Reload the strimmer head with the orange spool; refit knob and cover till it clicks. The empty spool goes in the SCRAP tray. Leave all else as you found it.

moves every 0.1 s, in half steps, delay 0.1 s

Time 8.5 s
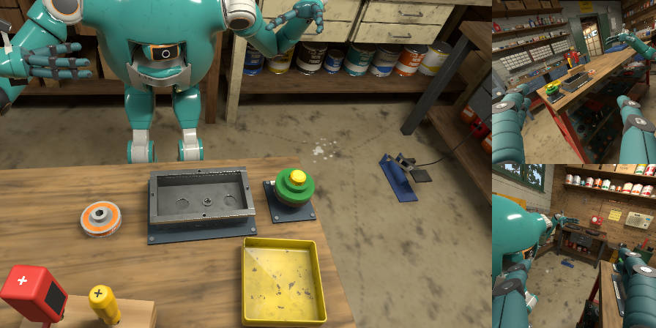C550 R423607407589507545545473415126t500425646i512574647m488574647e349661424 L545613476456507410417536543126t500575645i512426647m488426647e547675550

hold
B501502500
B505506500
B510513500
B515519500
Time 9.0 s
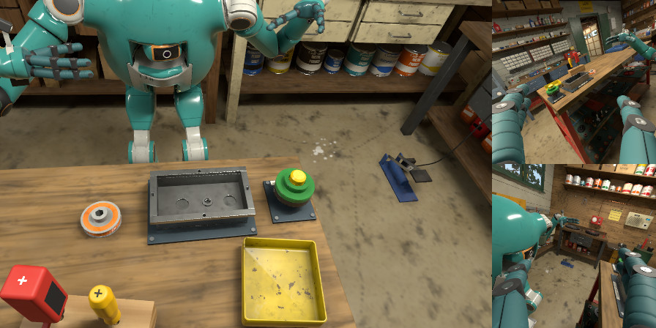C550 R426607406589507544545473415126t500425646i512574647m488574647e352661422 L547612475456507410418537543126t500575645i512426647m488426647e550675549

B519524500
B522529501
B524532501
B526533500
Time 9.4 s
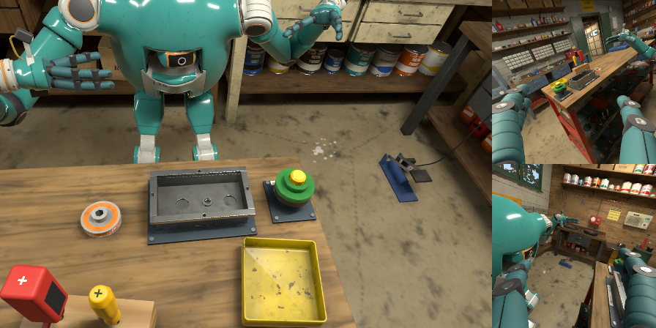C550 R440607399589507545545473415126t500425646i512574647m488574647e366661415 L562613468457507410417536543126t500575645i512426647m488426647e563675542

B527534500
B526534500
B524532500
B522529500
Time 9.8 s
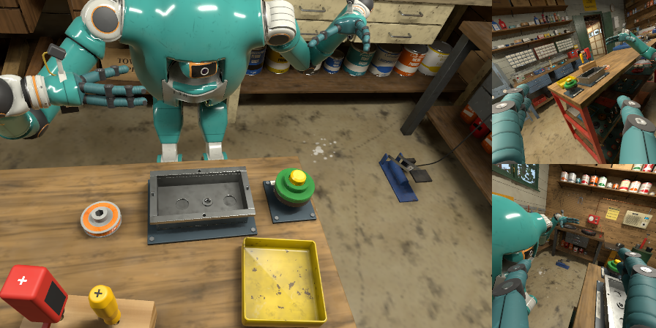C550 R457607390589507545545473415126t500425646i512574647m488574647e383661406 L578613459456507410417536543126t500575645i512426647m488426647e580675533

B520525501
B516520501
B511514500
B506508500
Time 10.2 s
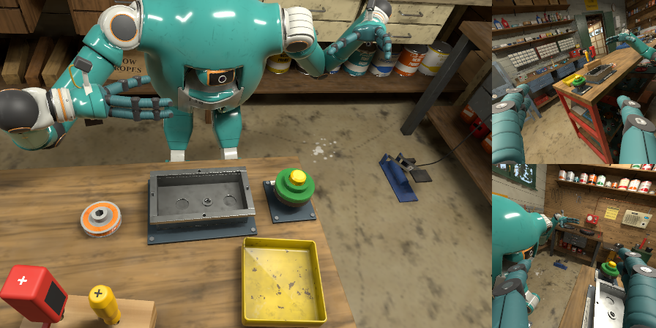C550 R468607384589507545545474415126t500425646i512574647m488574647e393661401 L589613453456507410417536543126t500575645i512426647m488426647e590675527

hold
hold
hold
hold
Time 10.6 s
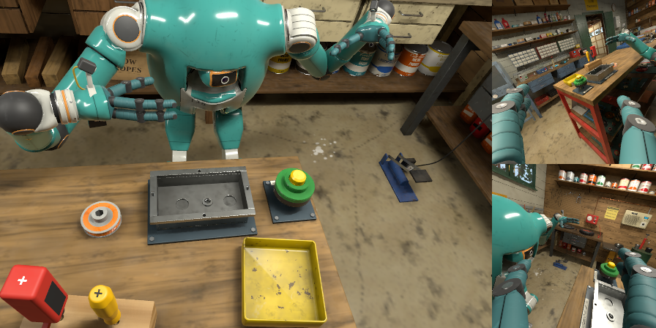C550 R468607384589507545545473415126t500425646i512574647m488574647e394661400 L589613453457507410417537543126t500575645i512426647m488426647e591675527

hold
R519504495502508512500t500506500i500494500m500494500
R539510490504516524500t500512500i500488500m500488500
R551510488506520528500t500511500i500489500m500489500
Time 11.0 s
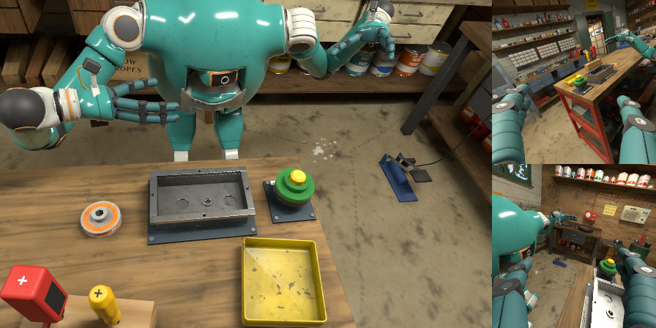C550 R472608383591514540542479412119t500431646i512567647m488567647e393658399 L589613453457507410417536543126t500575645i512426647m488426647e591675527

R555510486507522530500t500509499i500490499m500490499
R553512487505522530500t500507500i500489500m500489500
R553512487505522530500t500506500i500489500m500489500
R555510486507522530500t500506500i500488500m500488500
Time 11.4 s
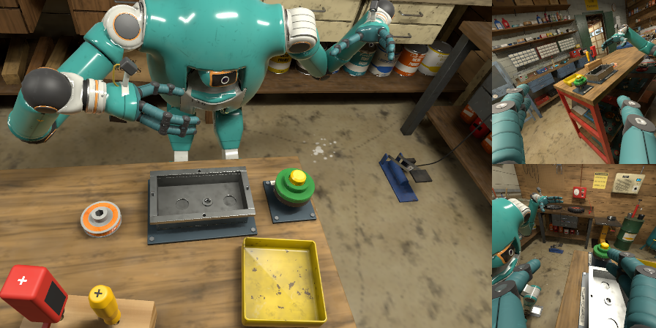C550 R484611379590534526531491405095t500442646i512554647m488554647e391648394 L589613453457507410417536543126t500575645i512426647m488426647e591675527

R555510486507522531500t500507500i500489500m500489500
R555512486505522532500t500507500i500489500m500489500
R555512486505524530500t500508500i500495500m500495500
R555510486505524530500t500509500i500495500m500495500
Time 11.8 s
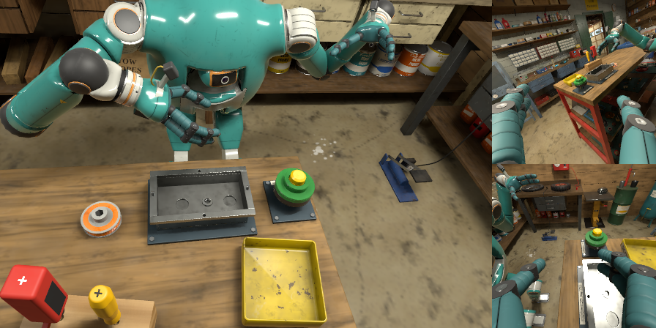C550 R496615376583554514515501401074t500450646i512541647m488541647e396634387 L589613453457507410417536543126t500575645i512426647m488426647e591675527

R555510486507522530500t500509500
R555512486507522530500t500501500i500496500m500496500
R557512488505522530500t500513498i500487498m500487498
R555512488505522532500t500502500i500498500m500498500
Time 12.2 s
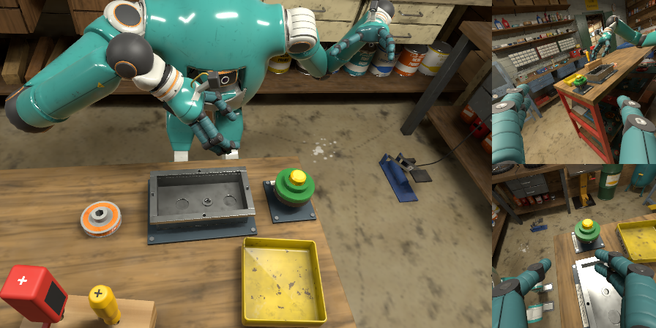C550 R508618373570571504497508400061t500458646i512536646m488536646e408622380 L589613453457507410417536543126t500575645i512426647m488426647e591675527

R557512486507522531500t500515498i500492499m500492499
R557512486505522530500t500497501i500507501m500507501
R557512488505522530500t500497500
R557512488505522530500
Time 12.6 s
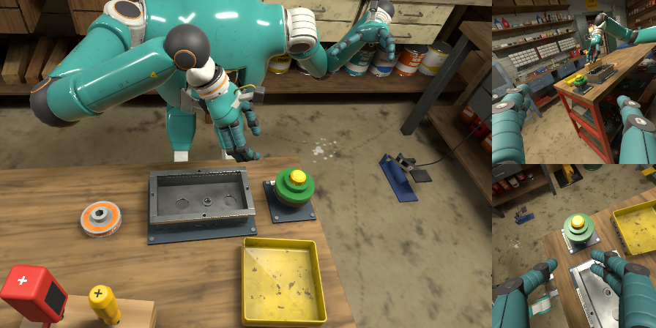C550 R520621370551586497479510403056t500463646i512536647m488536647e427611376 L589613453457507410417536543126t500575645i512426647m488426647e591675527

R558512485505522530500t500497500
R557512486507520530500
R557514486507522530500
R557514486505522530500
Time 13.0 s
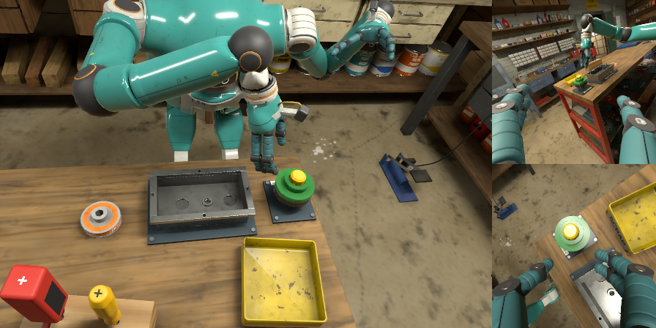C550 R533624366529595495461507408062t500460646i512539647m488539647e449602378 L589613453457507410417536543126t500575645i512426647m488426647e591675527

R557512486505520530500
R553512487504518528500
R545512488504518524500
R525506493500510513500
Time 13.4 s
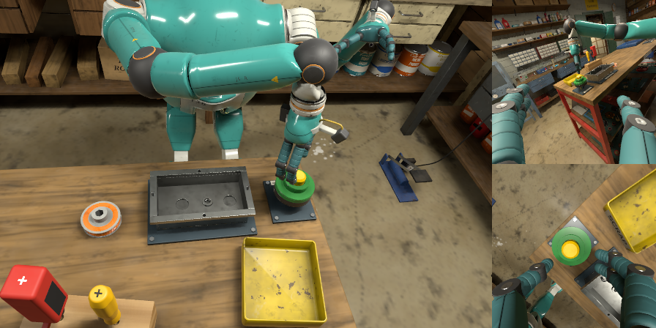C550 R543627363508600497447501415062t500460646i512539647m488539647e472595387 L589613453457507410417536543126t500575645i512426647m488426647e591675527

R508502497499504504500
hold
hold
hold
hold
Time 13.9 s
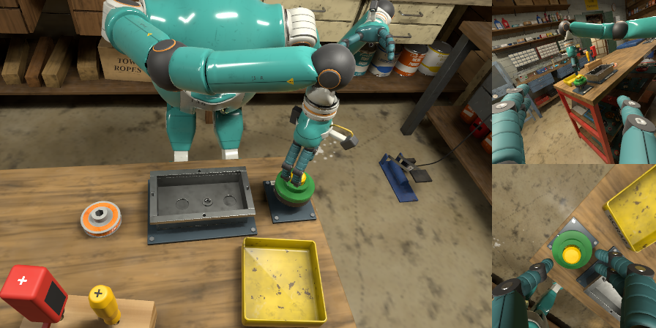C550 R544627363505600497446500416062t500460646i512539647m488539647e475594389 L589613453457507410417536543126t500575645i512426647m488426647e591675527

hold
R505518502
R509536507
R509540507
R503532503
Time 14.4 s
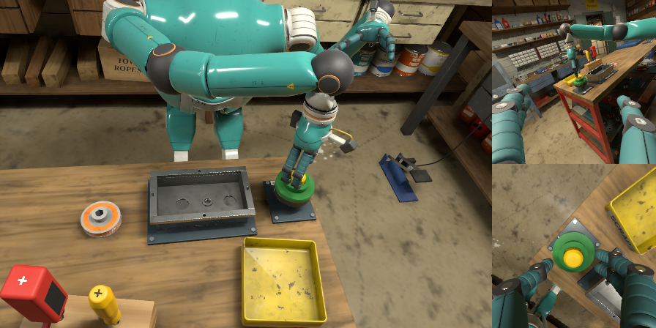C550 R546632364506600497446500416062t500460646i512539647m488539647e475598388 L589613453457507410417536543126t500575645i512426647m488426647e591675527

R501530502
R500526500
R500516500
hold
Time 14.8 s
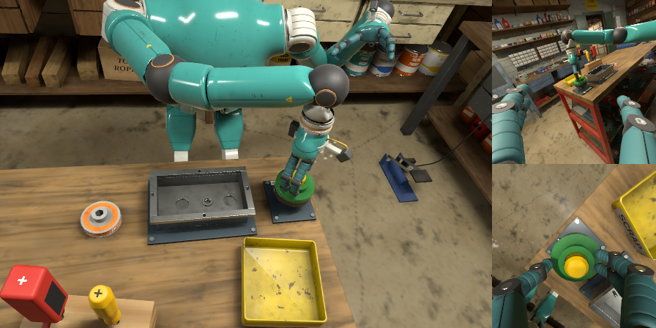C550 R546638364506600497446500416062t500460646i512539647m488539647e474602387 L589613453457507410417536543126t500575645i512426647m488426647e591675527

hold
R500500500
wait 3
R500502500t500508500i500492500m500492500
Rt500512500i500488500m500488500
Rt500512500i500488500m500488500
Rt500501500i500499500m500499500
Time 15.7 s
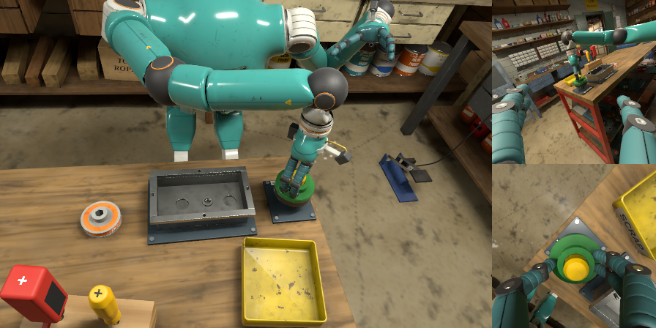C550 R546638364506600496446500416050t500467646i512533647m488535647e474602387 L589613453457507410417536543126t500575645i512426647m488426647e591675527

Rt500513496i500490497m500489497
Rt500528490i500479494m500478494
R500502500t500536484i500471490m500469490
hold
Rt500536484i500470490m500468490
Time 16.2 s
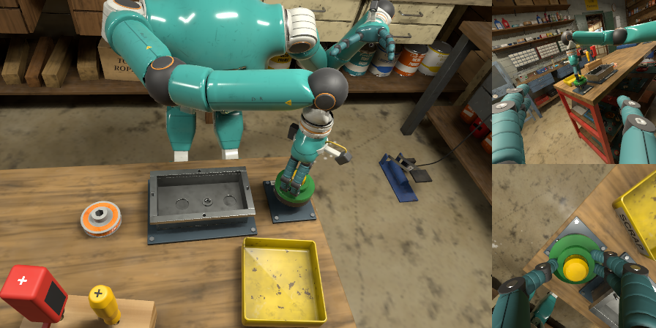C550 R546638364505600496446500416046t500469645i512531646m488534647e474602387 L589613453457507410417536543126t500575645i512426647m488426647e591675527

hold
R500498500
R500496500
R498492501
R498488501
R498480501
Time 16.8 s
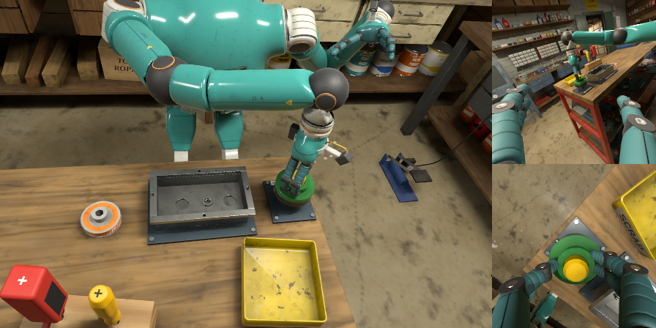C550 R546638364505600496446500416046t500470645i512531646m488534647e474601387 L589613453457507410417536543126t500575645i512426647m488426647e591675527

R500476500
R502466499
R500454500
R495440498500502500500
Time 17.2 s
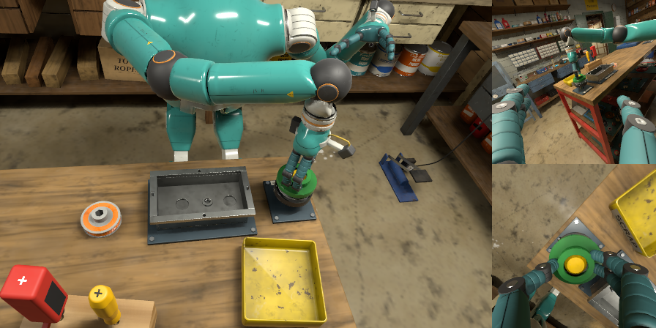C550 R546631364506600497446500416046t500470645i512531646m488534647e476597389 L589613453457507410417536543126t500575645i512426647m488426647e591675527

R484434491500506500500
R455444476500508500500e464458496
R425462459498510501500e430464477
R408482453500512500500e414476468
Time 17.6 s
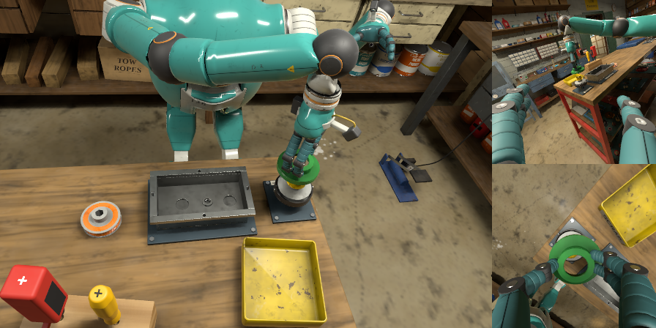C550 R539619360505600496442500419046t500470645i512531646m488534647e469588388 L590613453457507410417536543126t500575645i512426647m488426647e591675527

R406500451500514500500e409492467
R403510450500514500500e407494472
R406514451500512500500e413498478
R406512451500512500500e421508482
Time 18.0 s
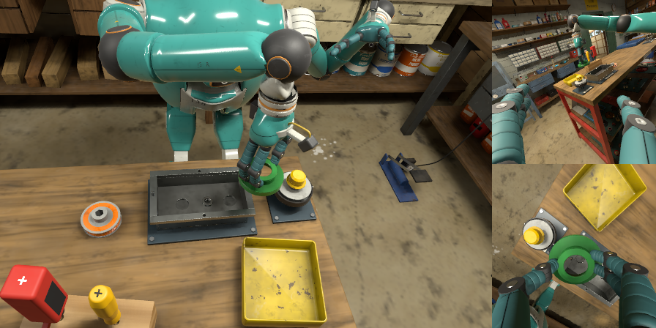C550 R518619350505600495434500425046t500470645i512531646m488534647e449586382 L589613453457507410417536543126t500575645i512426647m488426647e591675527

R405512450502512499500e427510486
R405514450503512501500e431510493
R404514452501512502500
R404514452501514502500
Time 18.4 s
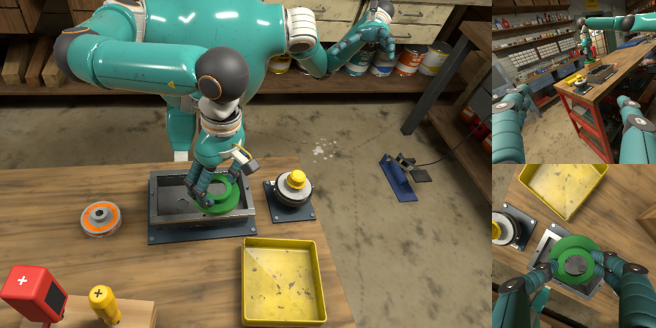C550 R497622339505600495427500431046t500470645i512531646m488534647e433589380 L589613453457507410417536543126t500575645i512426647m488426647e591675527

R406514451500514500500
R406522451498512501500
R411532454498512501500
R415544454500514500500e451520505
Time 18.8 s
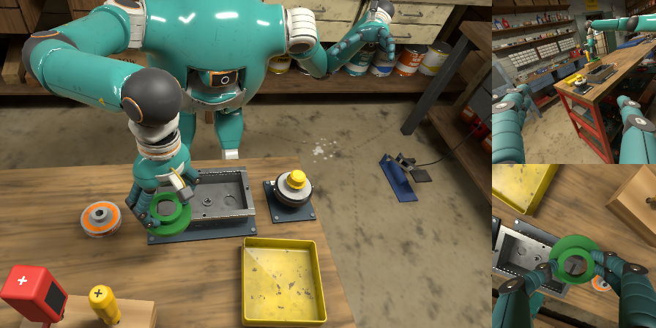C550 R476626328504600494421500439046t500470645i512531646m488534647e421593380 L589613453457507410417536543126t500575645i512426647m488426647e591675527

R424558460501512502500
R438574469501512502500
R456584478498512501500
R476574487498510501500
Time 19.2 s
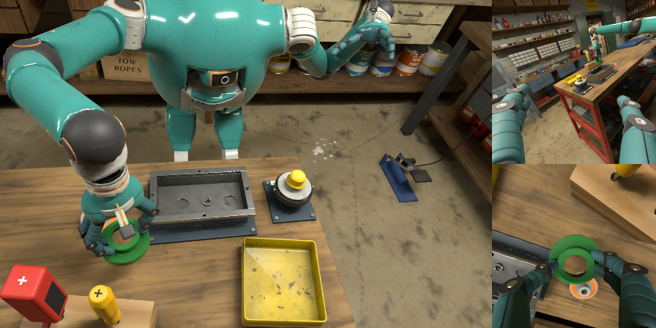C550 R461640320503600495415500447046t500470645i512531646m488534647e412600380 L589613453457507410417536543126t500575645i512426647m488426647e591675527

R490558495500506500500
R497538499500502500500
R500526500
R501512502
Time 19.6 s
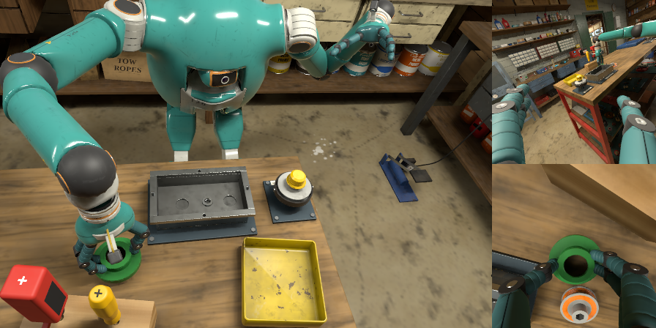C550 R459652319503600494413500450046t500470645i512531646m488534647e410605380 L589613453457507410417536543126t500575645i512426647m488426647e591675527

R500504500
hold
hold
hold
hold
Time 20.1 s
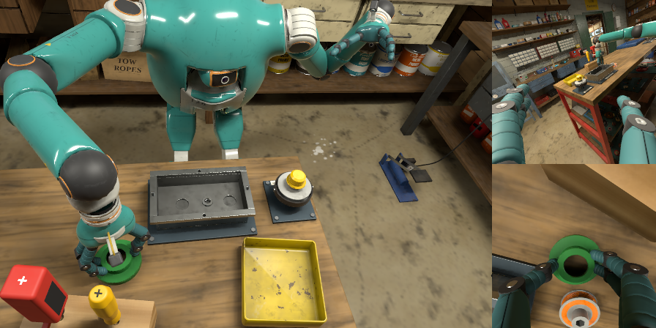C550 R459653319503600494413500450049t500468645i512532647m488535647e410605380 L589613453457507410417536543126t500575645i512426647m488426647e591675527

hold
Rt500519494i500484496m500483496
Rt500501500i500499500m500499500
Rt500499500i500501500m500501500
Rt500498500i500503500m500503500
Rt500497500i500503500m500503500
Rt500495500i500505500m500505500
Rt500495500
Rm500501500
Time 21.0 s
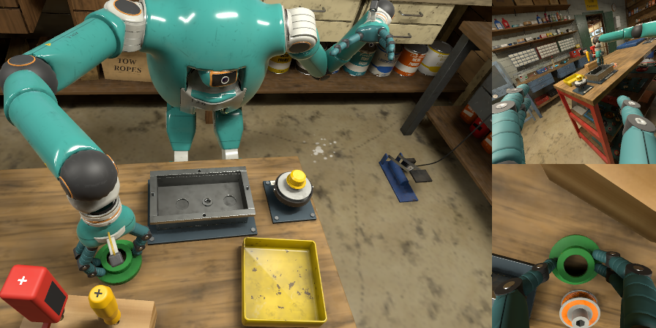C550 R459653319503600494413500450058t500463645i512537647m488540647e410605380 L589613453457507410417536543126t500575645i512426647m488426647e591675527

Ri500501500m500498500
Rm500498500
R500488500
R500466500
R511442507494496496500e499470504
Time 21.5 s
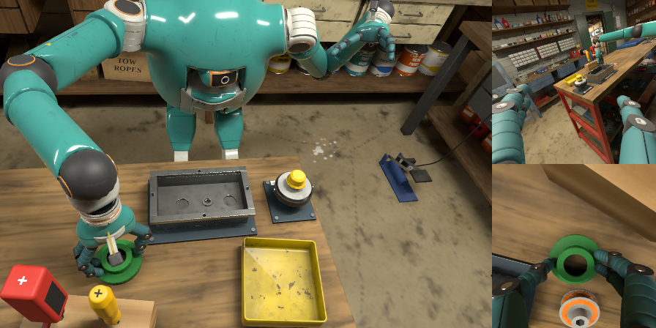C550 R459651319503600494413500450060t500461645i512538647m488538647e411604380 L589613453457507410417536543126t500575645i512426647m488426647e591675527

R526426514488488491500e489462510
R543428525486482490500
R564446536486480490500
R582460544483480489500
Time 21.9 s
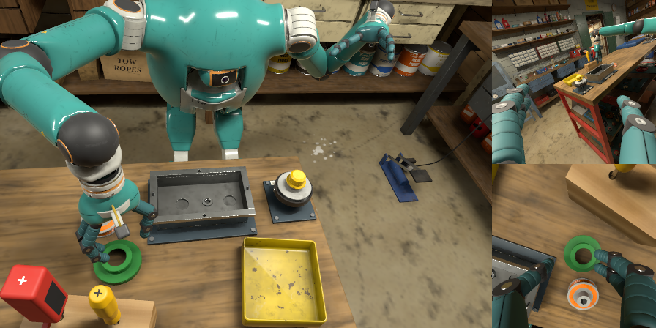C550 R466636323510599486419500442060t500461645i512538647m488538647e409597382 L589613453457507410417536543126t500575645i512426647m488426647e591675527

R587478547483482487500
R590484548484480487500
R590490548485480488500e514494497
R590490548485480488500
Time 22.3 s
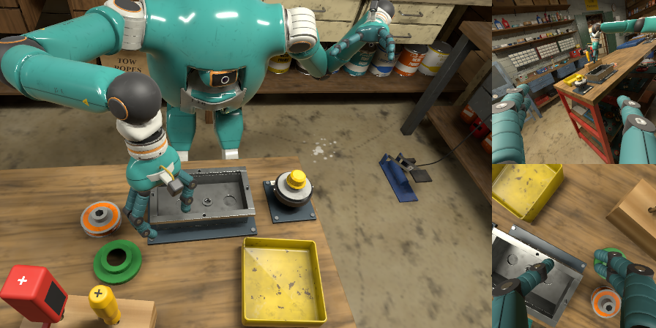C550 R486631333521595476428499430060t500461645i512538647m488538647e411597381 L589613453457507410417536543126t500575645i512426647m488426647e591675527

R590490548483480489500
R590490548483480487500
R589490546484480487500
R587492547485480488500e538496493
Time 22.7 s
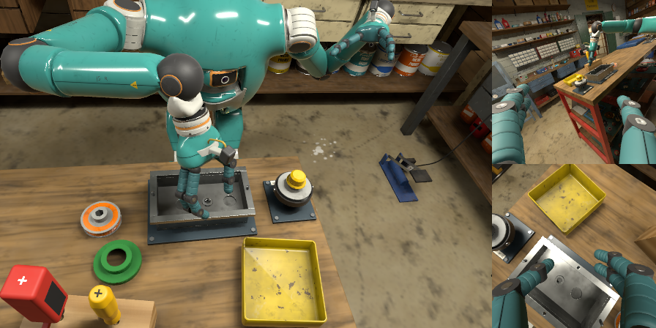C550 R506629343533589468439495421060t500461645i512538647m488538647e417597379 L589613453457507410417536543126t500575645i512426647m488426647e591675527

R590492548483480489500
R590490548483480487500
R587490547484480487500
R587492547485482488500
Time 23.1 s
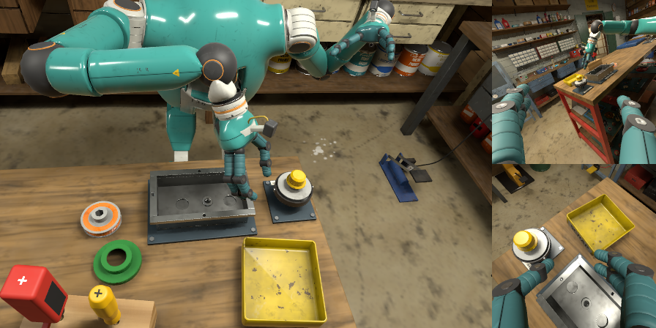C550 R526627354546581464451489413060t500461645i512538647m488538647e427597378 L589613453457507410417536543126t500575645i512426647m488426647e591675527

R587494547483482489500e554500497
R576504540486482490500e544502499
R555514529488486491500
R531524516493492494500
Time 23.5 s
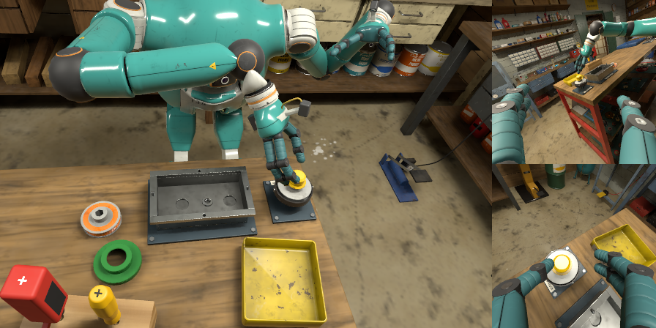C550 R544626363557573462462482409060t500461645i512538647m488538647e437598377 L589613453457507410417536543126t500575645i512426647m488426647e591675527

R511530507497496497500
R503530501
R500530500
R498524501
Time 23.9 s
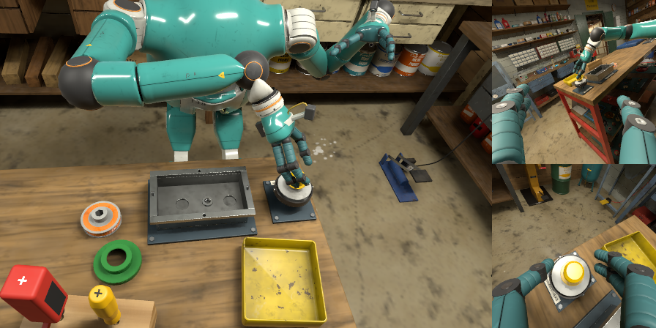C550 R546633365559571462464481409060t500461645i512538647m488538647e438602376 L589613453457507410417536543126t500575645i512426647m488426647e591675527

hold
R499504498
hold
hold
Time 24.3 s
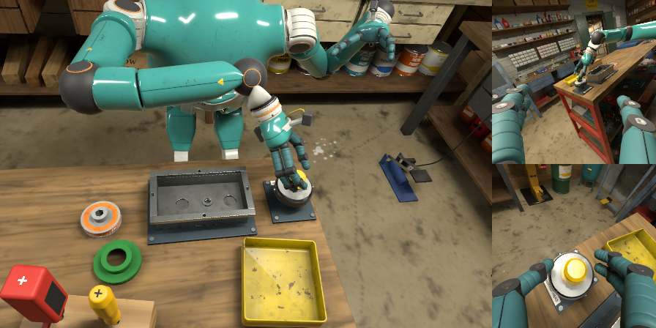C550 R546635365559571462464481409060t500461645i512538647m488538647e438603376 L589613453457507410417536543126t500575645i512426647m488426647e591675527

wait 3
R497502503t500508501i500492500m500492500
R494502507t500512501i500488500m500488500
R495502504t500512500i500488500m500488500
Rt500512500i500488500m500488500
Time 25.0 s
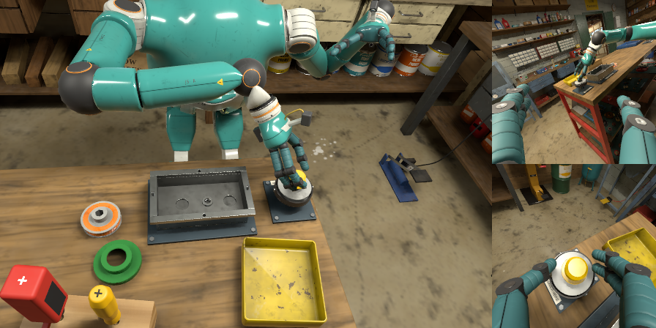C550 R545635365559571462464481409043t500470646i512530647m488531647e437603376 L589613453457507410417536543126t500575645i512426647m488426647e591675527

Rt500502500i500499500m500499500
R498500501t500505499i500496499m500496499
Rt500507497i500496498m500494498
R500500500t500510497i500492498m500492498
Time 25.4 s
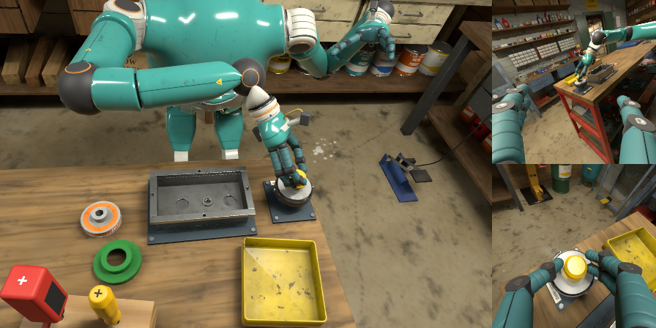C550 R545635365559571462464481409030t500477645i512524646m488525647e437603376 L589613453457507410417536543126t500575645i512426647m488426647e591675527

hold
R500496500m500492498
R495476498m500491498
R483458489
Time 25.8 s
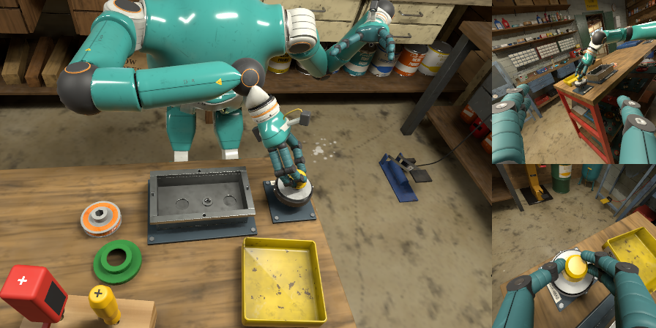C550 R545635365559571462464481409024t500480644i512518645m488525646e436602376 L589613453457507410417536543126t500575645i512426647m488426647e591675527

R455466470500502500500e455482504
R426488448e423496505
R413506436e413510506
R413514430e416516509
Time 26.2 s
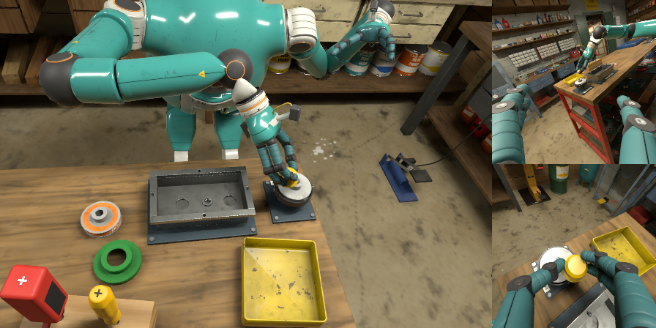C550 R533629357559571461463481409024t500480644i512518645m488524647e422601377 L589613453457507410417536543126t500575645i512426647m488426647e591675527

R423514424500502500500
R429518417
R437516410500502500500
R444518405
